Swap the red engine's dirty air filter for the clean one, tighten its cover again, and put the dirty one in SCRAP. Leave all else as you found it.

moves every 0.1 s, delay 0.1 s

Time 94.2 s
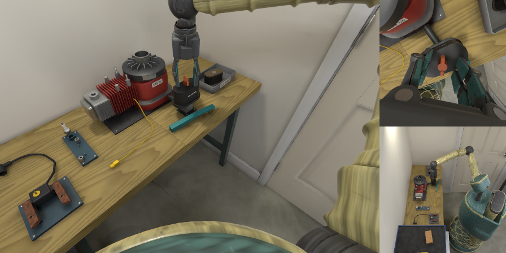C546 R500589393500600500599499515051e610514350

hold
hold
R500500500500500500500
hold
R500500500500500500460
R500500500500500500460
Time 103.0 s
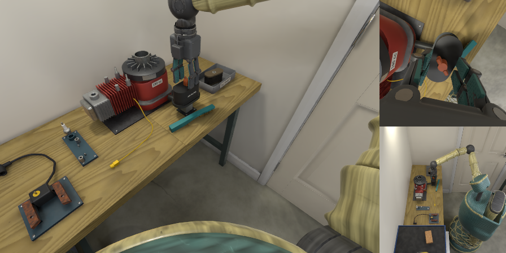C546 R499589393500600500591500459051e608508348

R499499499500456500500
R499500499500467500500
R500500500500482500500
hold
hold
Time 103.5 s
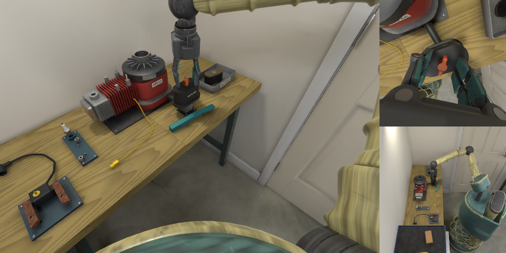C546 R499589393500600500598500518051e609513350

hold
hold
R499500499500500500460
R499500499500500500460
R500500500500500500465
hold
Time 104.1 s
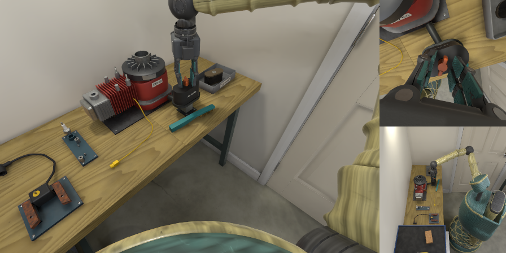C546 R499589393500600500598500519016e609513350

hold
hold
R500500500500504500500
R500500500500517500500e499496499
R501500500500532500500
R500500500500543500500e495487494
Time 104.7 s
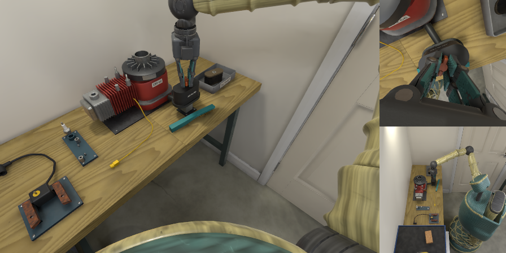C546 R499589393500600500600500508015e609512349

R500500500500550500500
R501500500500554500500e492481490
R501500500500555500500
R501500500500555500500e490480490
R501500500500555500500
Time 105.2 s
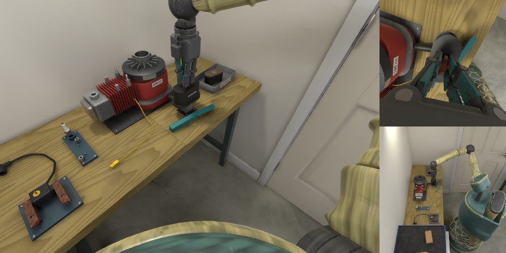C546 R499589393500600500567500425015e605503345

R501500500500555500500e487477488
R501500500500555499500
R501500500500555499500e483476486
R501501499500555499500
R501501499500555499500
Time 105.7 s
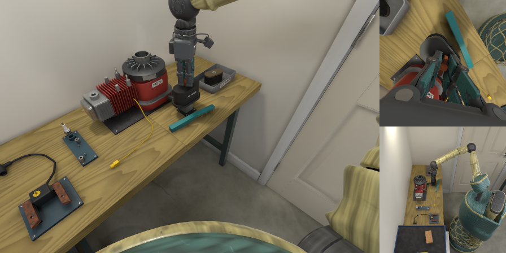C546 R499589393500600500470500404015e598491338

R501501499500555499500e475473483
R501501499500556499500
R501501499500555499500e469474481
R500501499500555499500
R500501499500555499500
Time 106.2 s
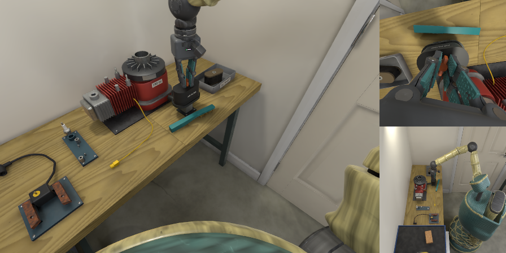C546 R499589393500600500401500487015e581474327

R500502499500555499500e461477479
R500502499500555499500
R501502499500555499500
R500502499500555499500e453483478
R500502499500555499500
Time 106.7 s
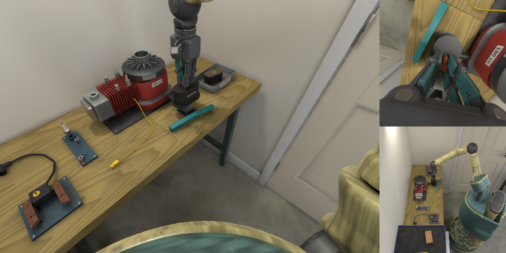C546 R499589393499600501438499578015e559463315

R500502499500555499500e449489479
R500503499500555499500
R501503499499556499500e446495480
R501503499499556499500e446499481
R501503499499555498500e446502482
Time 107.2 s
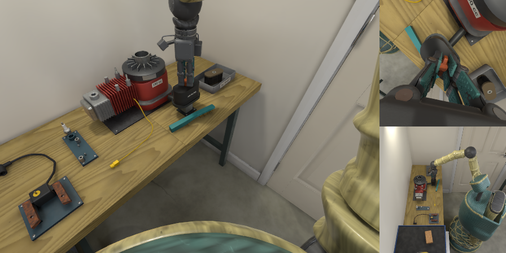C546 R499589393499600501525500597015e538459306

R501503500499555498500
R502503500499553499500e448508485
R502503500500546499500
R502503500500534498500
R502503500500518499500
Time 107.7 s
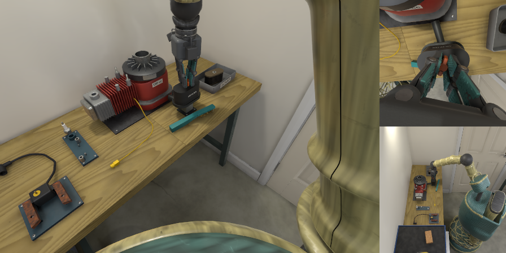C546 R499588393499600501594501533015e513461296

R502503500500507499500
hold
hold
R502503500499500499536
hold
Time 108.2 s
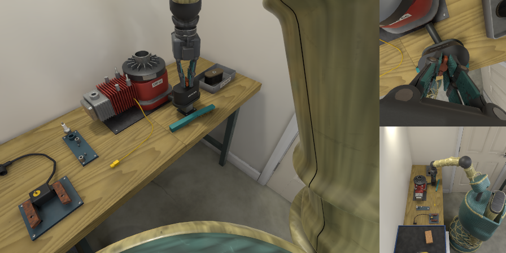C546 R499588393499600501598501517015e508462295

R502503500500500499500
R499501499
R498499499
hold
R500500500500497500500
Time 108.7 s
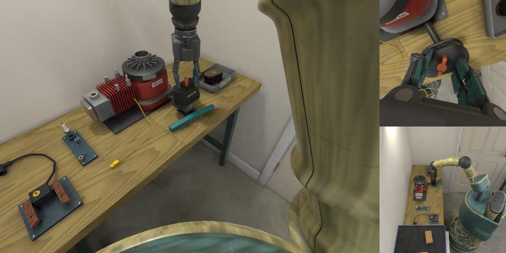C546 R499589393500600501598500517051e507463295

R500500500500485500500
R500500500500472500500
R500500500499461500500
R500500499499453500500
R500499500500450501500e548493516
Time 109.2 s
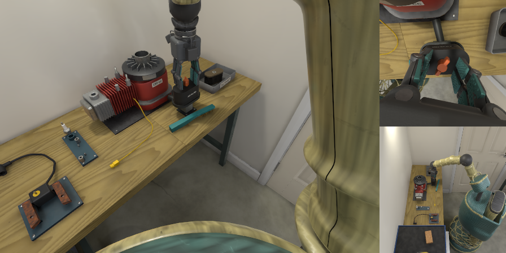C546 R499589393501600500585499553051e515461298

R500499500500449501500
R500499500500449500500e548499518
R499500500500449500500
R499500500499450500500
R500500499499450500500e545508520
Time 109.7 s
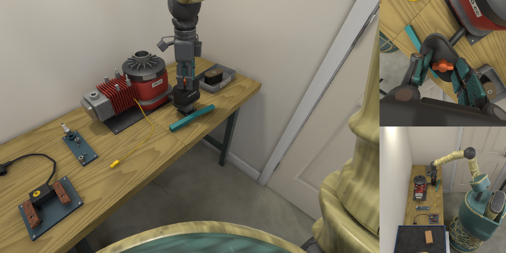C546 R499589393500600501506499600051e541459307

R499499500500449500500
R500500500500450501500e545512521
R500500500499450500500
R500500500499450500500e541517522
R499500499500449500500
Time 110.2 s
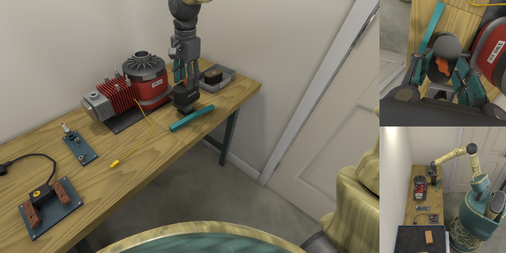C546 R499589393500600500422500563051e563465317

R500500499500451500500e537521520
R499499500500458500500
R500500501500469500500
R500500500500483500500
hold
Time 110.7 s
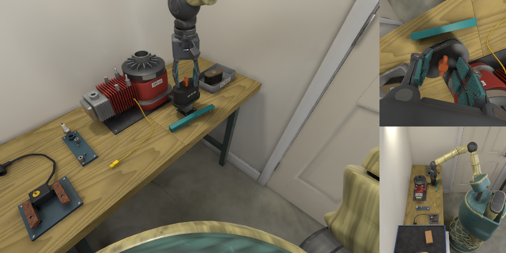C546 R499589393501600501401501486051e581474327

hold
R500500499499501500460
R500499499500501500460
R499500500500500500460
R499500500
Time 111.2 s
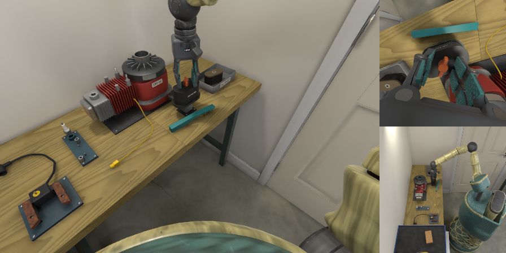C546 R499589393500600501402501482020e581475327

hold
hold
hold
R500500500500508500500
R500500500500519500500e491493494
R500500500500528500500
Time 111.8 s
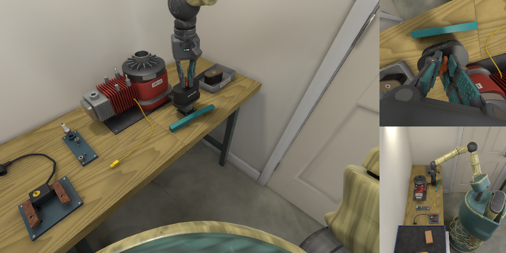C546 R499589393500600500401500485015e581474327

R500500500500533500500
R500501500500530500500
R501501500501525499500e482490490
R500501500501516499500
R500501500500508500500
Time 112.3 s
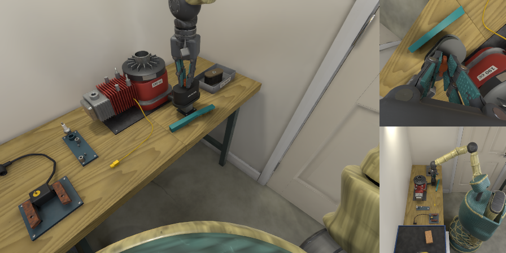C546 R499589393500600500406500533015e572469322

hold
hold
R500500500500499500540
R500500500500495500540
R500500500500496500540
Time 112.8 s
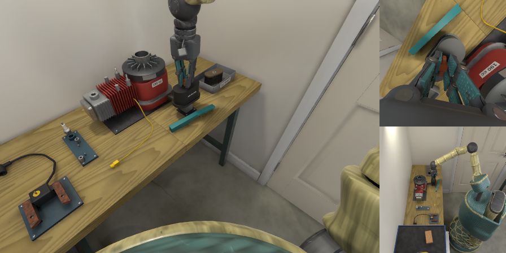C546 R499589393500600500407500537017e571468321

R500499500
R500490499
R500479499
R500468500
R499461500e508493487
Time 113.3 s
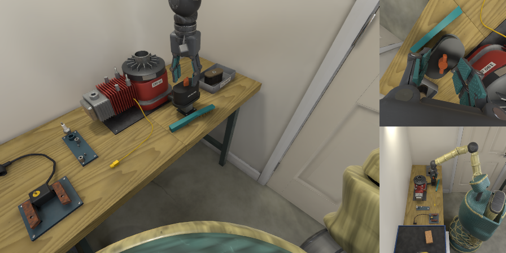C546 R499585393500600500406500534057e573467320

R499460500e508494487
R500463500e506494487
R500471500e503495491
R499480500e502497494
R499490500
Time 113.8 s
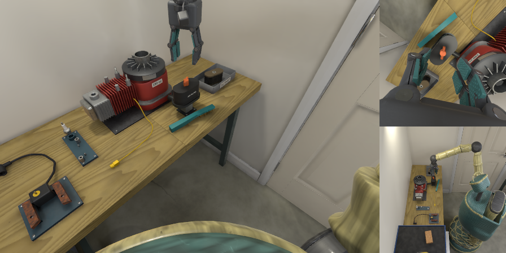C546 R499565393500600501406500534057e577464313

hold
hold
hold
hold
hold
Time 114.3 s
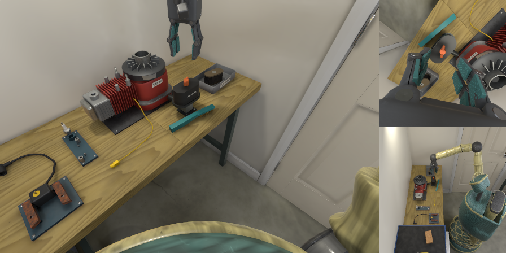C546 R499563393500600500406500534057e577463312

hold
hold
hold
hold
hold
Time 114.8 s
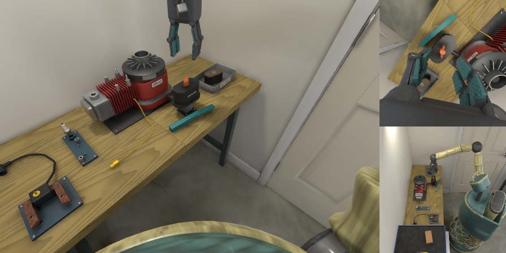C546 R499563393500600500406500534057e577463312

done
